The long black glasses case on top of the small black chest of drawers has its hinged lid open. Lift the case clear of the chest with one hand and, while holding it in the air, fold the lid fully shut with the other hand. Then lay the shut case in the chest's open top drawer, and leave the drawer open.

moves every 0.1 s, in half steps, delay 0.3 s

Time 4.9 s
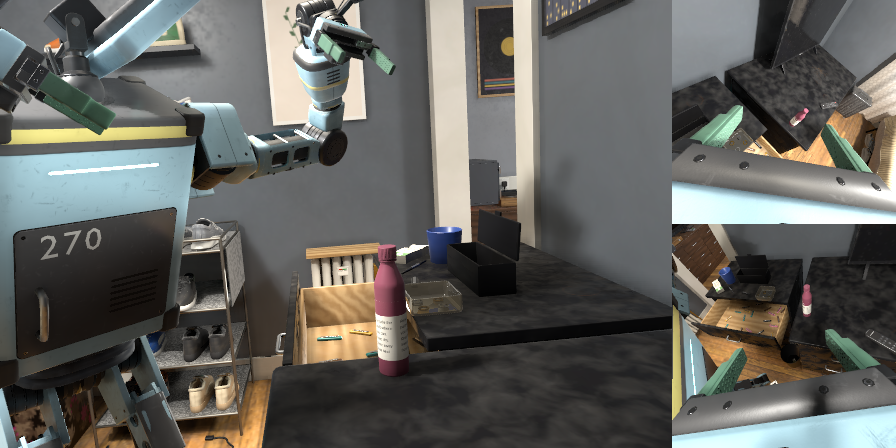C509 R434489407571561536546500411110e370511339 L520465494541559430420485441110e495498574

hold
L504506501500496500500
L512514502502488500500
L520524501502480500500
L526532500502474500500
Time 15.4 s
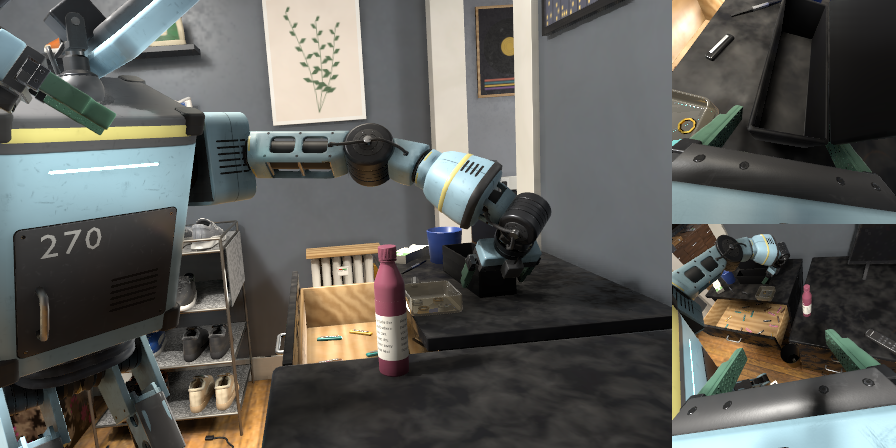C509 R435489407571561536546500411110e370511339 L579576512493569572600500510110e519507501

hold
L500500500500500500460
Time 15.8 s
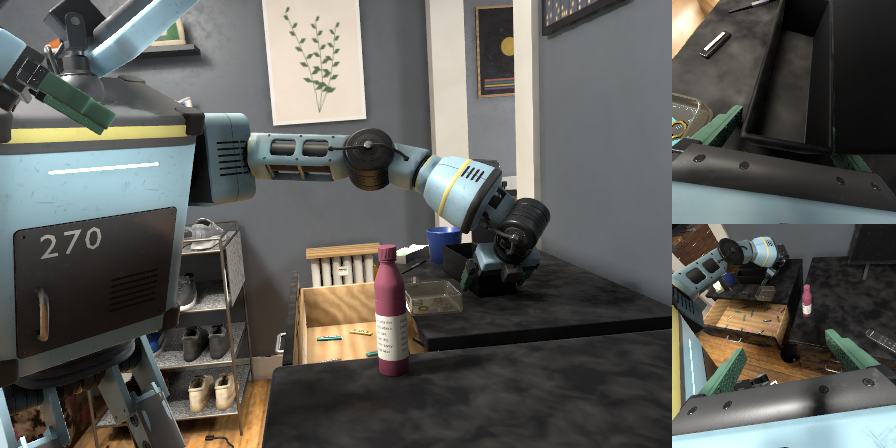C509 R434489407571561536546500411110e370511339 L579578513492570571599500510110e519509502

L500500500500500500460
L500500500500500500460
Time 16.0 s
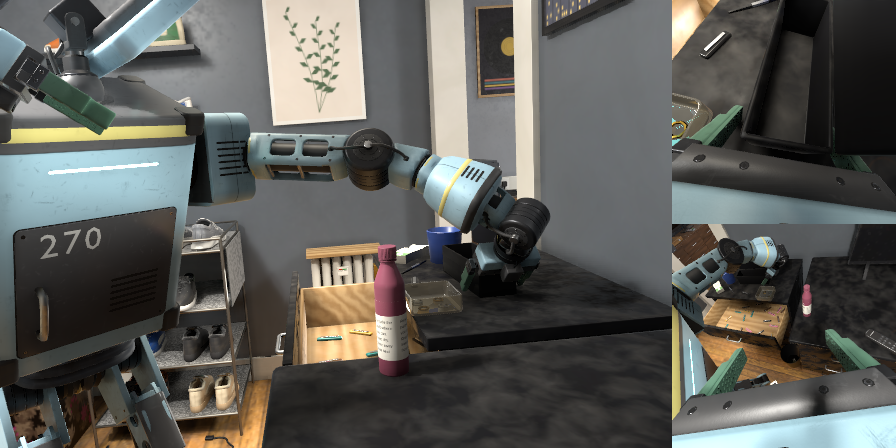C509 R434489407571560536546500411110e370511339 L579578513492570571599500510110e519509502

L500500500500500500490
L500498500500500500490
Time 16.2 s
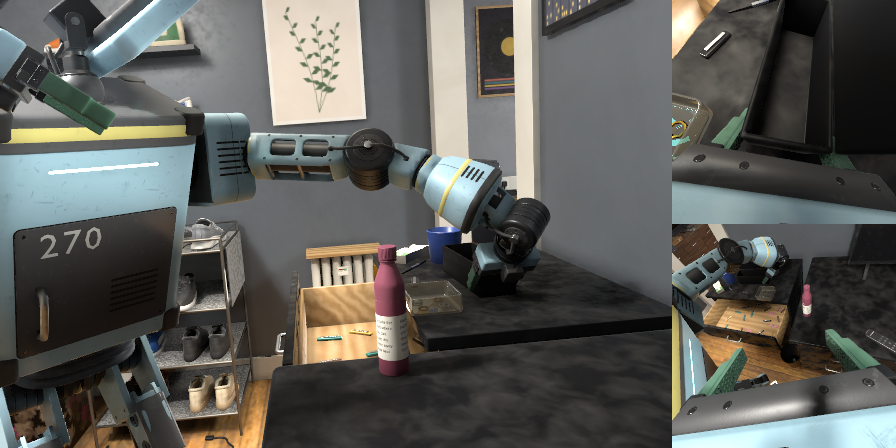C509 R434489407571561536546500411110e370511339 L579578513492570571599500510080e519509502

L498486500500500500490
L498470500
L496452499
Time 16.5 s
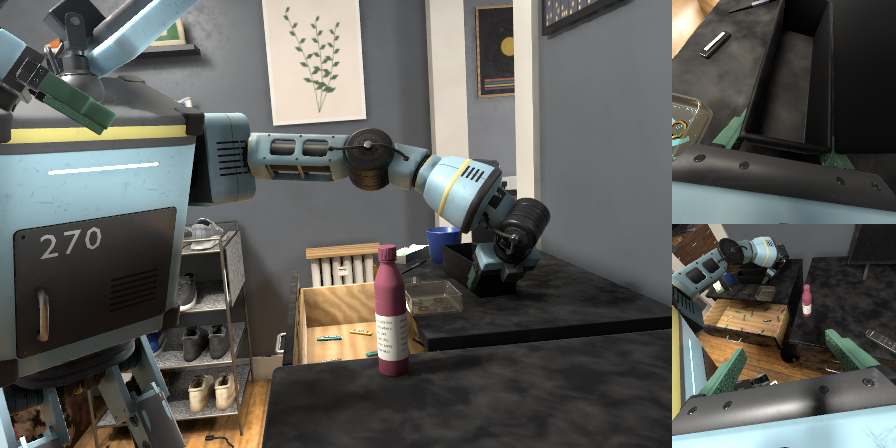C509 R434489407571560536546500411110e370511339 L579578513492570571599500510080e519509502

L494442499e503454523
L492434501e502450529
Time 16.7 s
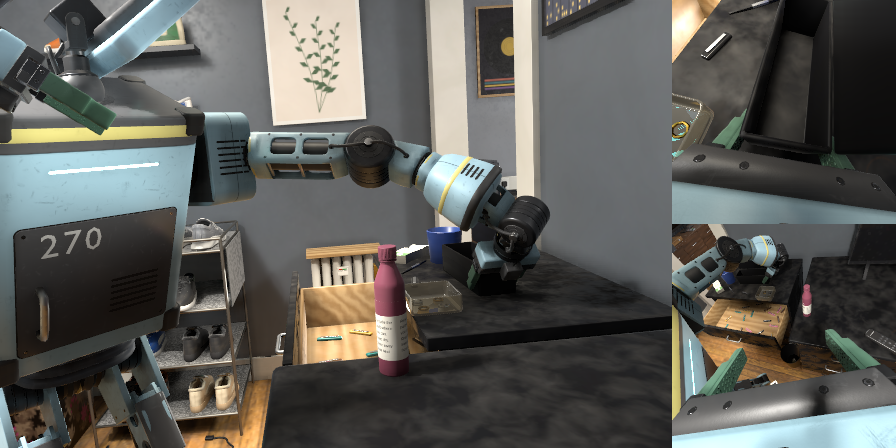C509 R435489407571561536546500411110e370511339 L579576513492570571599500510080e519507502

L488430500e500448528
L486428500
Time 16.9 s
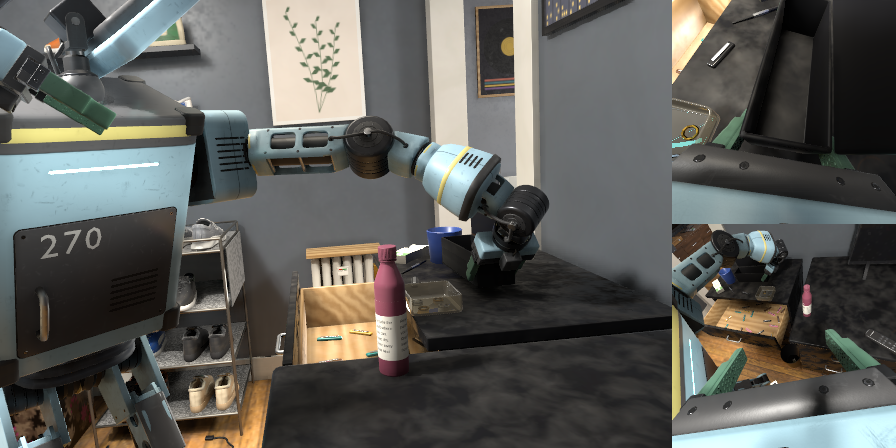C509 R435489407571560536546500411110e370511339 L579571513493570571599500510080e519503504

L486432500
L488444502502500500500
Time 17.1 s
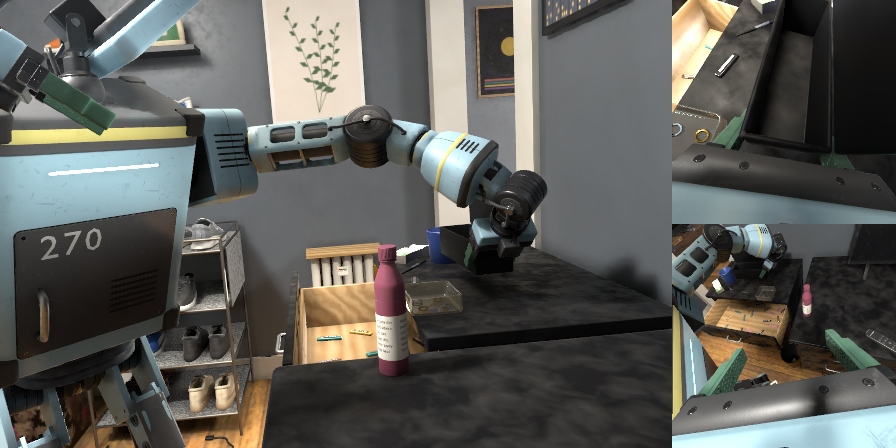C509 R435489407571561536546500411110e370511339 L578564513493570571599500510080e519498507

L490458500
L494478501
